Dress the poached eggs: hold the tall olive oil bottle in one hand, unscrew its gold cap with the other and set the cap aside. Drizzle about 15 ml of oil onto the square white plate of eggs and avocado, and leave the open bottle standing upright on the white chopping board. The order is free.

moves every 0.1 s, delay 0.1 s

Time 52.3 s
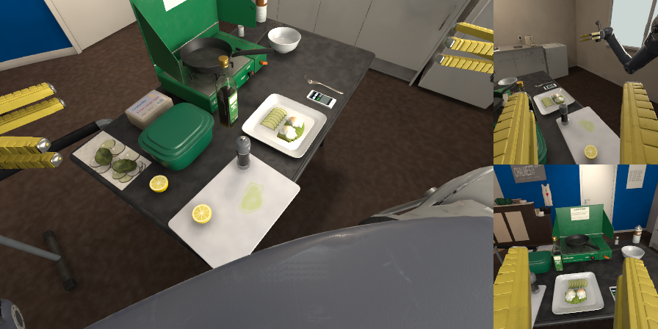C556 R604569375421507561561518577110e630625281 L424569318592507539539493408110e378634245

hold
R496503501 L503500503501500502500
R489508503500500499500 L508501508504501504497
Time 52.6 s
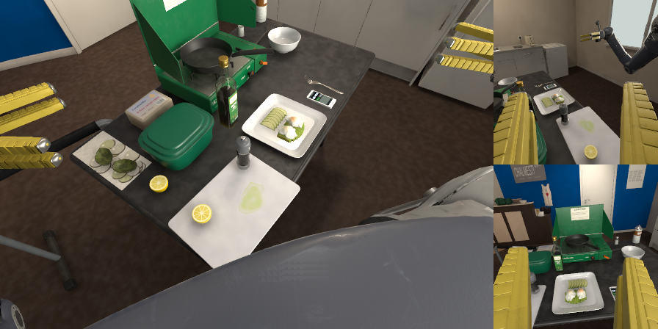C556 R604569375421507561561518577110e630625281 L424569318592508539539494408110e378634245

R479515507500499498500 L515501515507502507500
R470522510500499497500 L522501521509502510497
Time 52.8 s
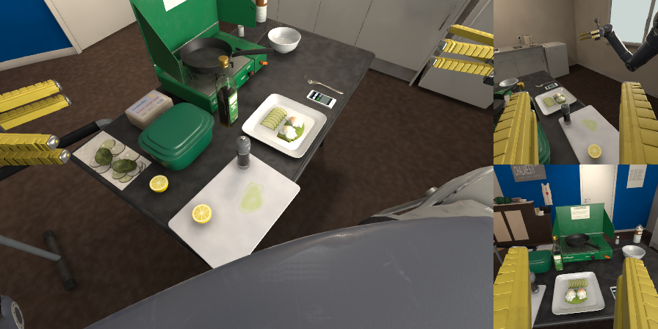C556 R599572377421508560561517578110e628627282 L427569322592510538538500408107e377633248

R464526511500499497500 L526502524511502512500
R461528511500499496500 L527502523512502513500e500487527
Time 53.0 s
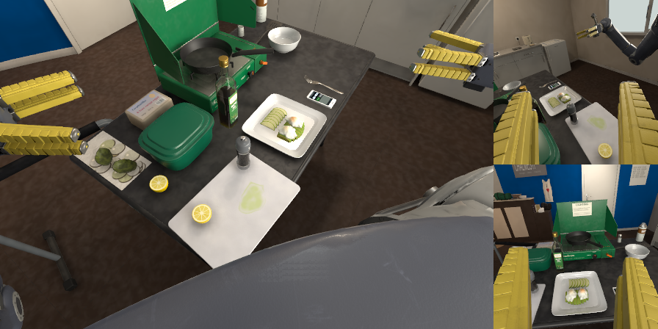C556 R591578379420510560561515578110e625630282 L433570327592515537536511407104e377630253

R460529512500498496500 L526503522512503514500e501486527
R460529512500498496500 L526503521512503514496
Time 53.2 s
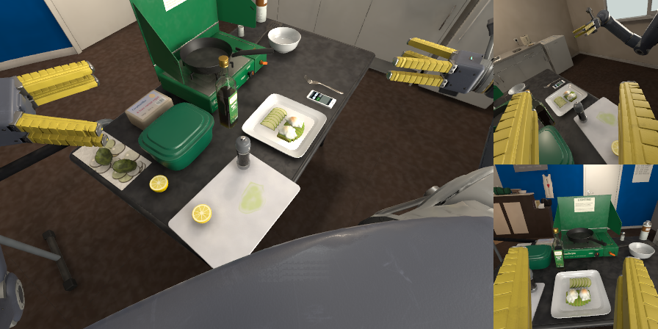C556 R583584382420512559560514579110e622633282 L439570332591522537532523408104e377627259

R460529512499499496500e483513505 L525503520512503514500
R460528512499499496500e482512506 L524504518512503513497
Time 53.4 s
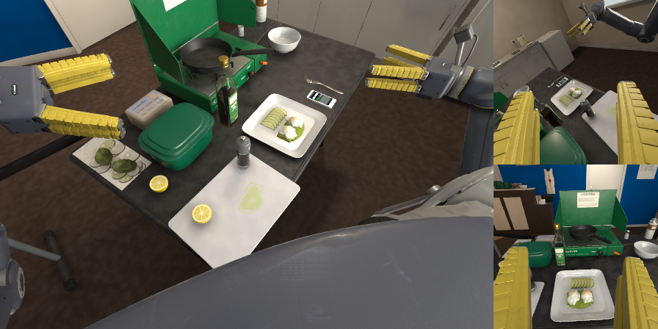C556 R574590385420515558559512579110e618636283 L444571336589528536526534410100e376623265

R460529513500499496500e483511506 L524505517512503513500
R460529512500498496500e483510507 L523504516513504514500
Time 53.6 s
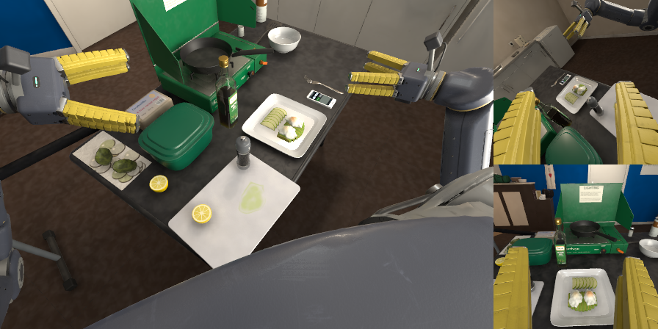C556 R565597387420517557559510580110e614638285 L450572340587533537520545413097e377620269

R460529511499498496500e482510507 L522505515513504514500
R460529512499499496500 L521506514512504513496
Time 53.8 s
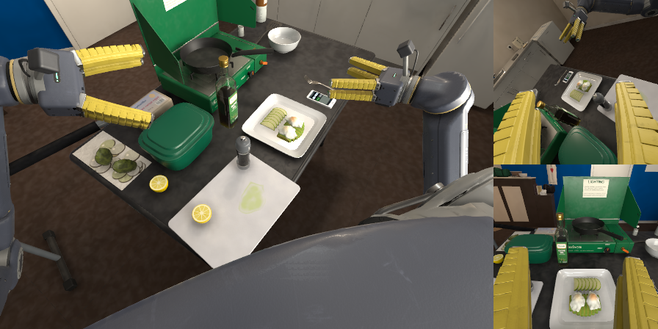C556 R556603390419520556558509581110e610640286 L455573343584538537512555417097e377617273

R460529512500499496500 L520506513511504513500
R460529512500499496500 L518505513512504514500
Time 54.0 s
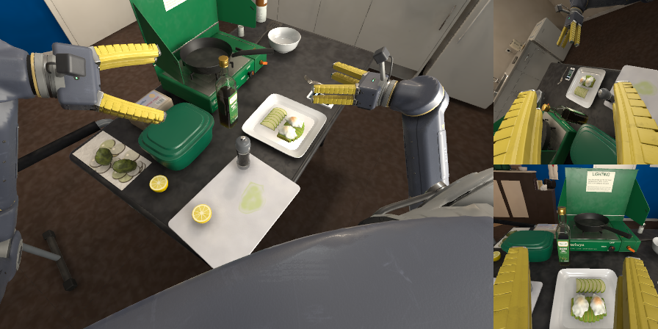C556 R547609393419522555558507581110e606642288 L459574346582543538503562422094e377613277

R461529512500499496500 L518505512512505513500
R461529513500499496500e477509511 L517506511511505513496
